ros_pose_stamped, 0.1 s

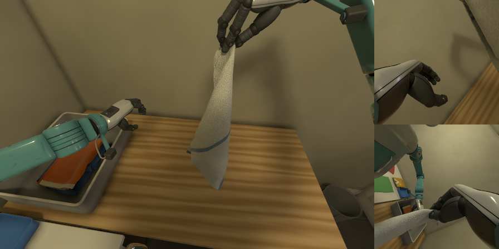R 459 -39 643, 11 48 -87, -40 82 41, 0, tips 16 39 125, 22 51 126, 5 49 125. L 487 213 382, 53 -21 -82, -76 31 -57, 40, tips 15 -19 124, 21 -74 125, 4 -75 125. Base. Head 6 46. Camera 103 8 769, 69 7 -72, 10 -99 0
right_pose: {position: {x: 0.4593, y: -0.0392, z: 0.6425}, orientation: {x: -0.185, y: 0.949, z: 0.234, w: 0.103}}
right_gripper: {position: 0.0000}
right_thumb: {thumb_x: 0.0156, thumb_y: 0.0387, thumb_z: 0.1253}
right_index: {index_x: 0.0221, index_y: 0.0505, index_z: 0.1258}
right_middle: {middle_x: 0.0049, middle_y: 0.0494, middle_z: 0.1250}
left_pose: {position: {x: 0.4871, y: 0.2131, z: 0.3817}, orientation: {x: -0.534, y: 0.791, z: -0.246, w: 0.169}}
left_gripper: {position: 0.0400}
left_thumb: {thumb_x: 0.0148, thumb_y: -0.0194, thumb_z: 0.1243}
left_index: {index_x: 0.0209, index_y: -0.0741, index_z: 0.1253}
left_middle: {middle_x: 0.0045, middle_y: -0.0748, middle_z: 0.1255}
base: {forward: 0.0000, left: 0.0000, turn_left: 0.000}
head: {pan: 0.101, tilt: 0.800}

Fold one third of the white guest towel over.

right_pose: {position: {x: 0.4592, y: -0.0392, z: 0.6427}, orientation: {x: -0.185, y: 0.949, z: 0.234, w: 0.102}}
right_thumb: {thumb_x: 0.0191, thumb_y: 0.0708, thumb_z: 0.1105}
right_index: {index_x: 0.0190, index_y: 0.0299, index_z: 0.1162}
right_middle: {middle_x: 0.0050, middle_y: 0.0406, middle_z: 0.1200}
left_gripper: {position: 0.0399}
left_thumb: {thumb_x: 0.0150, thumb_y: -0.0192, thumb_z: 0.1243}
left_index: {index_x: 0.0209, index_y: -0.0742, index_z: 0.1253}
left_middle: {middle_x: 0.0045, middle_y: -0.0749, middle_z: 0.1255}
head: {pan: 0.100, tilt: 0.799}
